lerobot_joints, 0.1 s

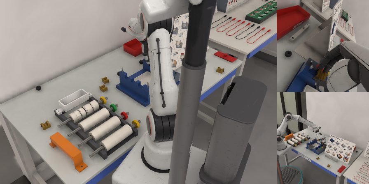R joints 49 23 101 -61 51 76, 402 -544 913, 0 -2 -100, -26 -96 2, 24, tips 22 45 176, 34 90 178, 9 90 177, -14 61 79, -31 59 72. Torso joints 470. Base. Camera -212 651 1762, 39 -67 -63, -86 -50 0
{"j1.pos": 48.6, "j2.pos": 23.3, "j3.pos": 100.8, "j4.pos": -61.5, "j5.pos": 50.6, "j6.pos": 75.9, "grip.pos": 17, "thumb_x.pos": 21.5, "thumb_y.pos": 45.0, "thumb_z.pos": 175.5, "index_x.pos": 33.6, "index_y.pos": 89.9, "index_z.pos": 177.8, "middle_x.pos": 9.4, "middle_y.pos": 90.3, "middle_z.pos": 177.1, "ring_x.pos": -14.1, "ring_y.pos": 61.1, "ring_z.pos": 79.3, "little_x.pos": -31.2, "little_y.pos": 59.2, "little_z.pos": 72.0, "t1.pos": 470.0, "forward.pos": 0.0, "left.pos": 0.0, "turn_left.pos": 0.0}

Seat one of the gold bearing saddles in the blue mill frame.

{"j1.pos": 48.6, "j2.pos": 23.9, "j3.pos": 101.1, "j4.pos": -62.0, "j5.pos": 49.8, "j6.pos": 77.1, "grip.pos": 7, "thumb_x.pos": 21.5, "thumb_y.pos": 49.0, "thumb_z.pos": 174.5, "index_x.pos": 33.6, "index_y.pos": 87.9, "index_z.pos": 176.8, "middle_x.pos": 9.4, "middle_y.pos": 88.3, "middle_z.pos": 176.1, "ring_x.pos": -14.3, "ring_y.pos": 61.5, "ring_z.pos": 79.0, "little_x.pos": -30.4, "little_y.pos": 58.7, "little_z.pos": 72.9, "t1.pos": 470.0, "forward.pos": 0.1, "left.pos": 0.1, "turn_left.pos": 0.0}
